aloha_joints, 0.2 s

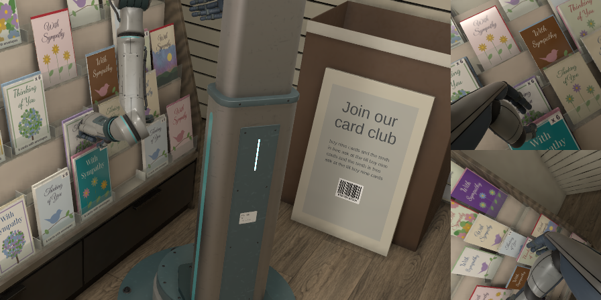R joints 106 17 6 133 -76 86 53, 343 -22 855, 7 99 -14, 87 -13 -48, 93, tips 15 -10 122, 21 103 119, 4 105 123, -13 105 119, -28 101 98. L joints 32 -1 -7 65 -12 113 -4, 221 297 504, 50 6 -87, -72 -54 -44, 26, tips 15 -27 122, 23 -68 123, 7 -68 123, -9 -32 78, -19 -32 70. Torso joints 826. Camera -1293 626 1307, 80 -39 -46, -38 -92 10
[0.561, -0.010, -0.120, 1.132, -0.205, 1.979, -0.078, 0.28, 0.015, -0.027, 0.122, 0.023, -0.068, 0.123, 0.007, -0.068, 0.123, -0.009, -0.032, 0.078, -0.019, -0.032, 0.070, 1.845, 0.292, 0.113, 2.328, -1.329, 1.498, 0.919, 1.00, 0.015, -0.010, 0.122, 0.021, 0.103, 0.119, 0.004, 0.105, 0.123, -0.013, 0.105, 0.119, -0.028, 0.101, 0.098, 0.826]

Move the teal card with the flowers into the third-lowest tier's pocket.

[0.534, 0.002, -0.115, 1.086, -0.204, 1.957, -0.074, 0.28, 0.015, -0.026, 0.122, 0.023, -0.068, 0.123, 0.007, -0.068, 0.123, -0.009, -0.031, 0.078, -0.018, -0.032, 0.071, 1.844, 0.292, 0.113, 2.327, -1.330, 1.499, 0.919, 1.00, 0.015, -0.010, 0.122, 0.021, 0.103, 0.119, 0.004, 0.105, 0.123, -0.013, 0.105, 0.119, -0.028, 0.101, 0.098, 0.826]
